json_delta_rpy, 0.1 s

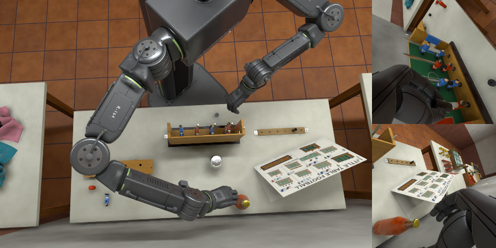R 503 -321 988, 33 -9 -94, 26 97 0, 50, tips 13 8 104, 18 71 105, 4 71 105, -11 71 102, -23 73 91. L 295 -17 862, 34 -3 -94, 34 94 9, 4, tips 13 -30 104, 18 -50 106, 3 -43 104, -10 -42 102, -24 -43 92. Base. Camera 387 -371 1946, -16 14 -98, 68 73 0

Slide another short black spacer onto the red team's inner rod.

{"right": {"grip": 0.63}, "left": {"position": {"x": -7.9, "y": -20.1, "z": 8.0}, "rotation": {"roll": -1.0, "pitch": 0.6, "yaw": -2.5}, "grip": 0.00}}
